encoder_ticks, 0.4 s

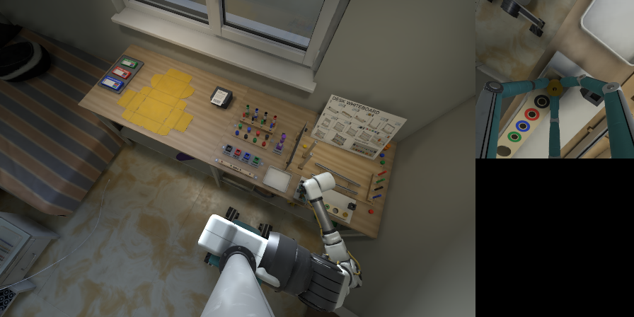R joints 7 36 -37 115 33 -97 39, 403 -226 50, -1 1 -100, 100 7 0, 20, tips 0 -16 199, 15 8 199, -15 8 199. Torso joints 501. Base. Camera 25 15 1254, 33 16 -93, 42 -91 0
2132,2452,1631,3357,2426,945,2497,20,0,-16,199,15,8,199,-15,8,199,501,0,0,2048

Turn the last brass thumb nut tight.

2062,2282,1793,3330,2276,856,3029,6,0,-7,196,3,4,195,-5,2,195,501,0,0,2048
